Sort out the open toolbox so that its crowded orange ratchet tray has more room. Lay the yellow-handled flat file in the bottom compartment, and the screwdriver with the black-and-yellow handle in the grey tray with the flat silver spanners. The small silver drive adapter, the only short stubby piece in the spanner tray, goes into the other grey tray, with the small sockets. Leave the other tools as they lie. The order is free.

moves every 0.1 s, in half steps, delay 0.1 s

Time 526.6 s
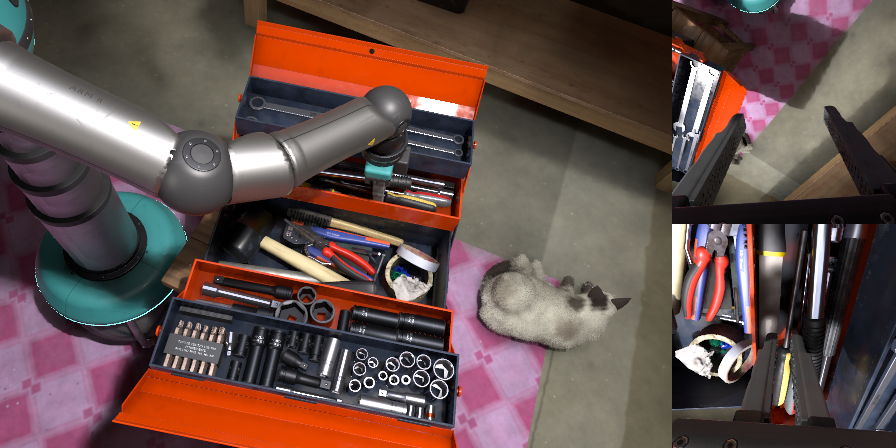C562 R540694373514599506520491598013e476621332 L471617456501600500465500594080e419576493

R501500508500502500500
R501500502
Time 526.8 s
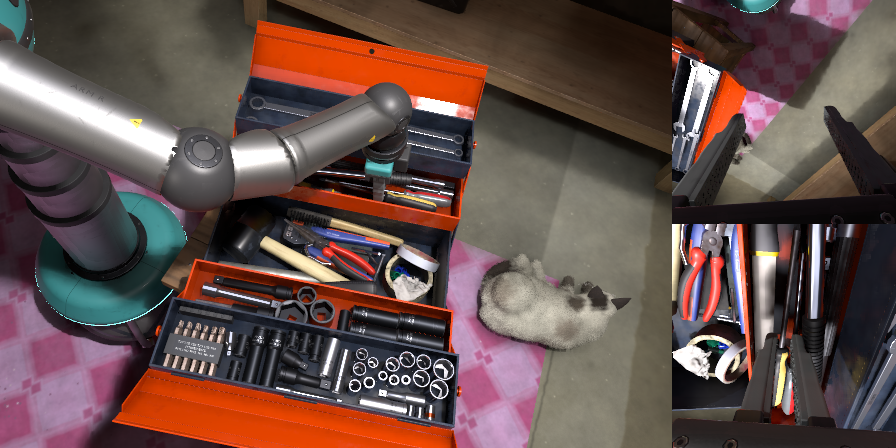C562 R540694374514599506521491597013e477621333 L471617456501600500465500594080e419576493

R499500498500502500500
R499500496500504500500
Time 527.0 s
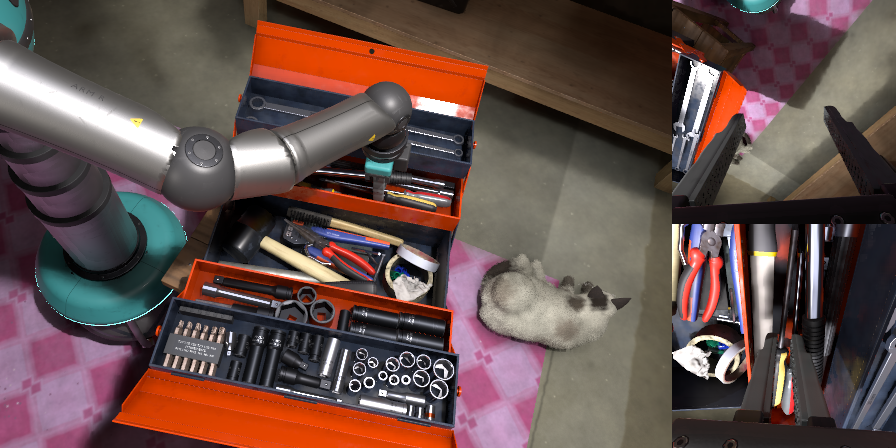C562 R540694374514599506521491597013e477621333 L471617456501600500465500594080e419576493

R499504496
R499508498
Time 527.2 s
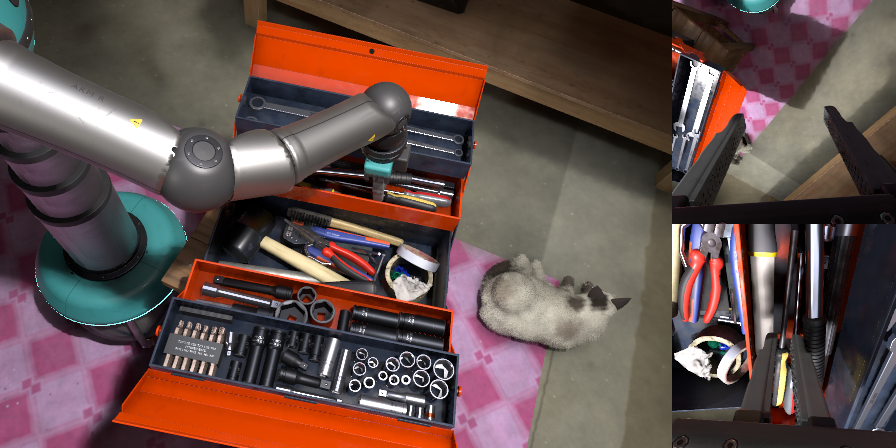C562 R540694374514599506523491597013e477621332 L472617456501600500465500594080e419576493

R500510500
R500508500
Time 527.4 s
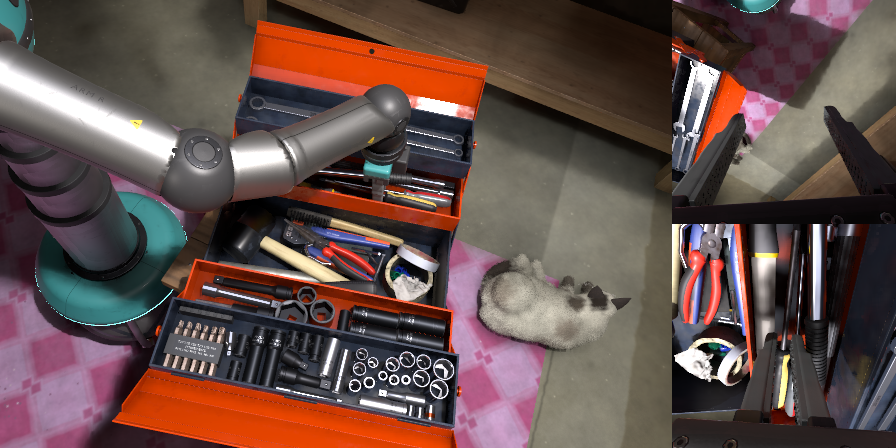C562 R540695373514599506523491597013e477621333 L472617456501600500465500594080e419576493

hold
R502502499
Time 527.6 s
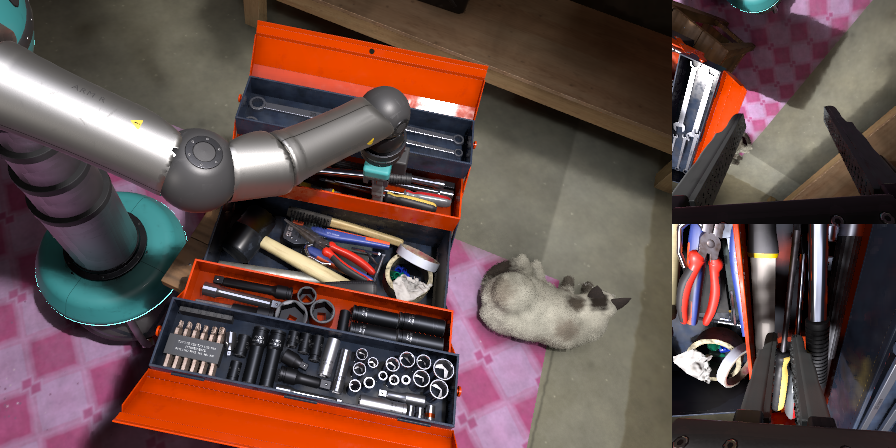C562 R540696373514599506523491597013e477621333 L472617456501600500465500594080e419576493

R500502500500500500487
R500500500
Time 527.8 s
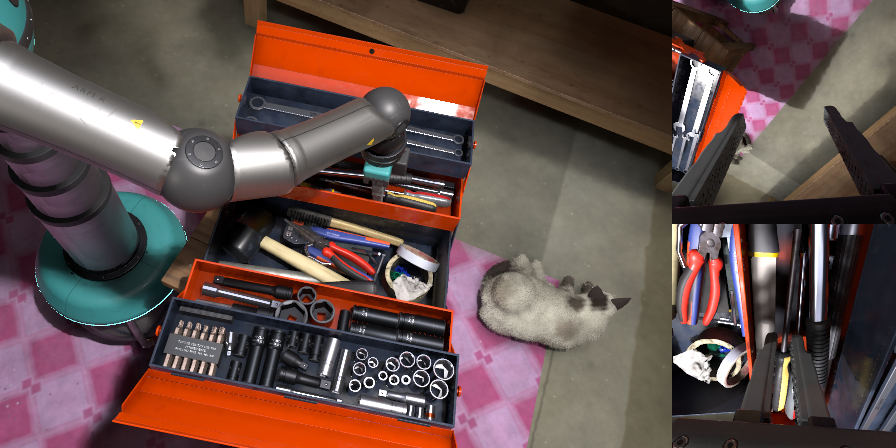C562 R540696373514599506523491597013e477622333 L471617456501600500465500594080e419576493

hold
hold
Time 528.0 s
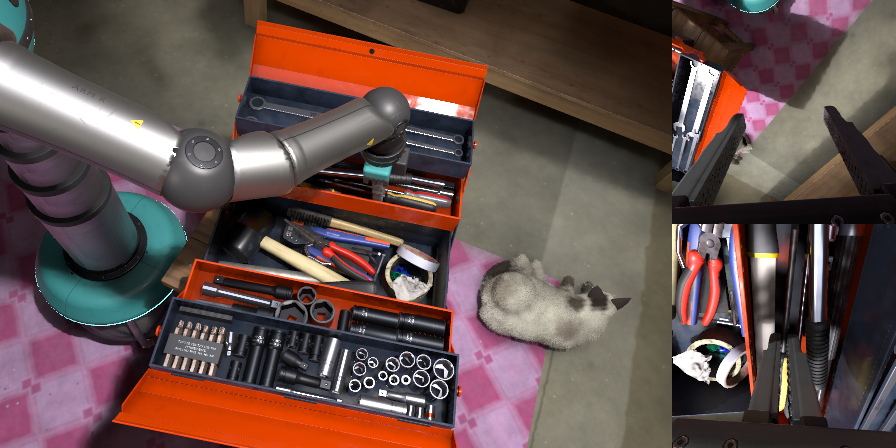C562 R540696373514599506523491597006e477622333 L471617456501600500465500594080e419576493

hold
R500500500
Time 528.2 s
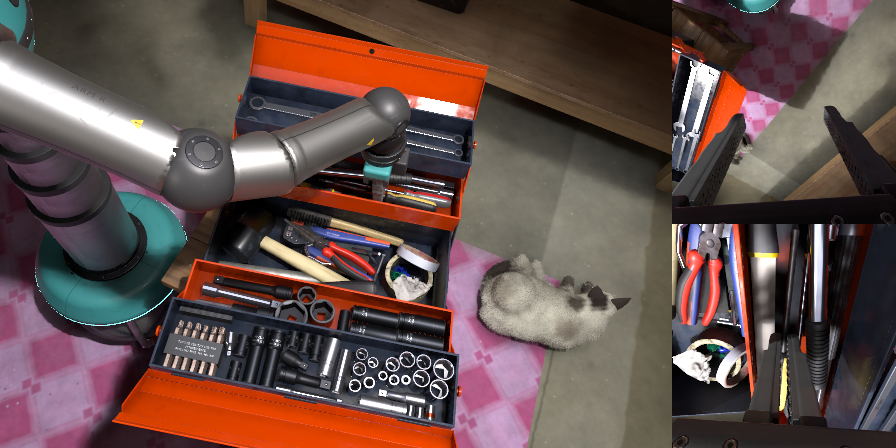C562 R540696373514599506523491597005e477622333 L472617456501600500465500594080e419576493

hold
hold
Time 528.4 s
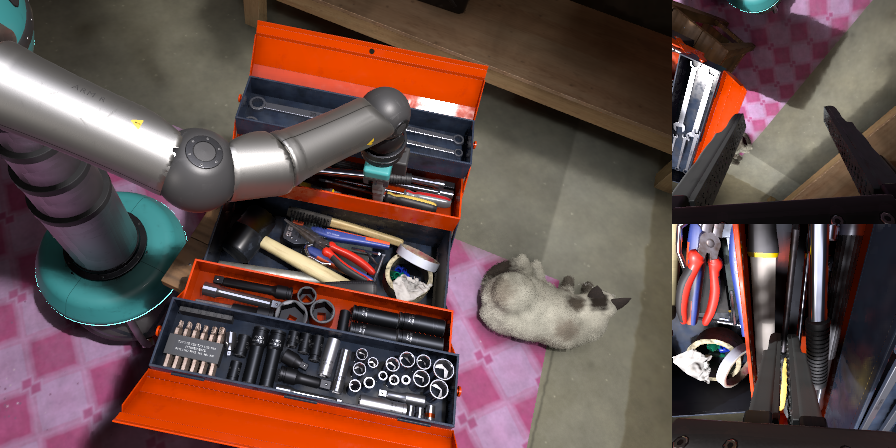C562 R540696373514599506523491597005e477622333 L472617456501600500465500594080e419576493

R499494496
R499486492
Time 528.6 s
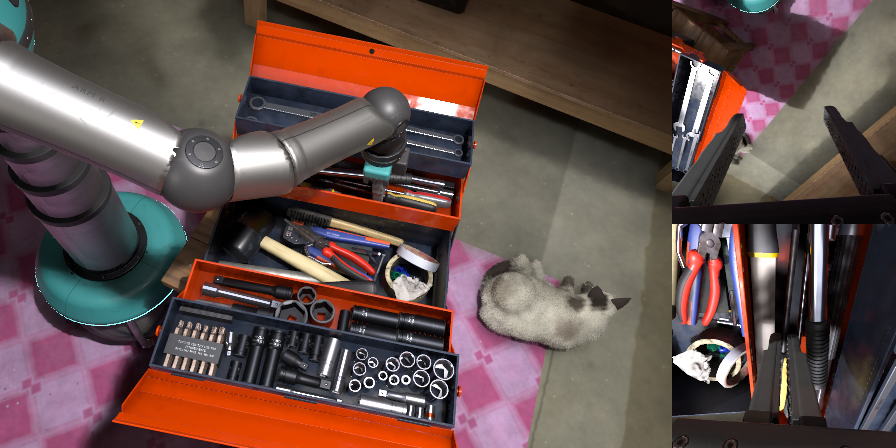C562 R540696373514599506523491597005e477622333 L472617456501600500465500594080e419576493

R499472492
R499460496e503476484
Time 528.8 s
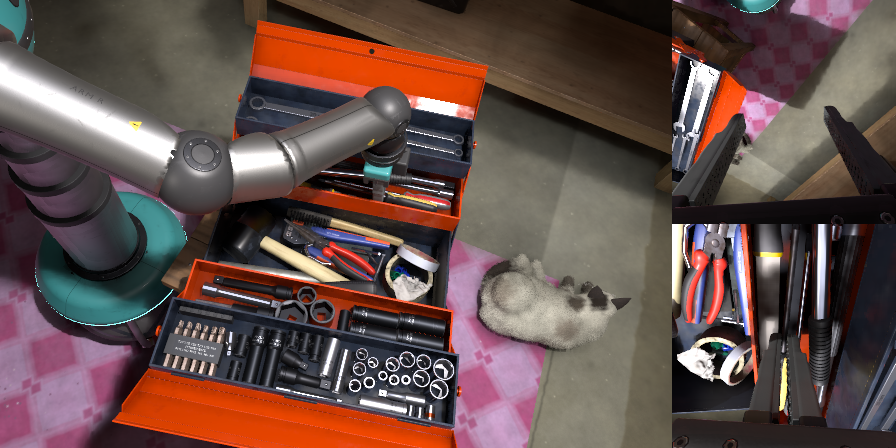C562 R540694372514599506523491597005e476621332 L472617456500600500465500594080e419576493

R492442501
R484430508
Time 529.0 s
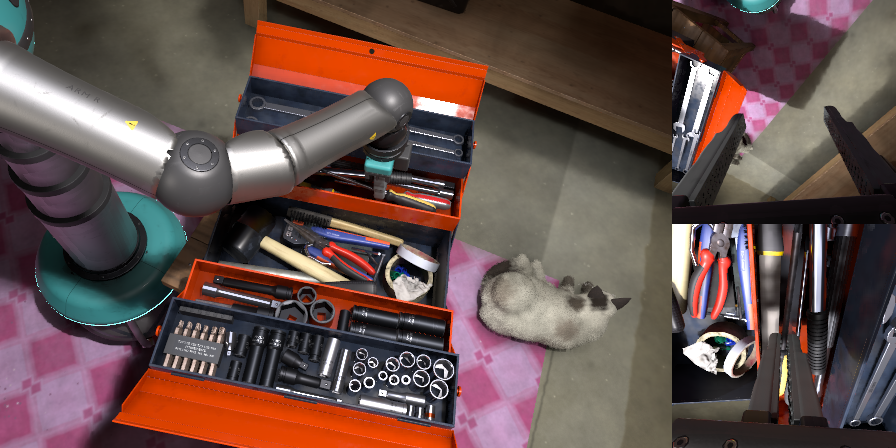C562 R540689372514599506523491597006e477619330 L472617456500600500465500594080e419576493

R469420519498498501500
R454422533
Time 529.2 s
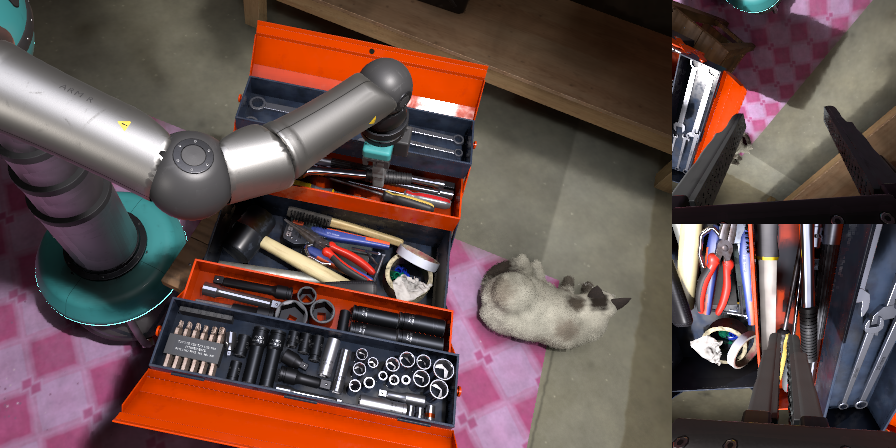C562 R537681373514599506523491597006e477615327 L471617456500600500465500594080e419576493

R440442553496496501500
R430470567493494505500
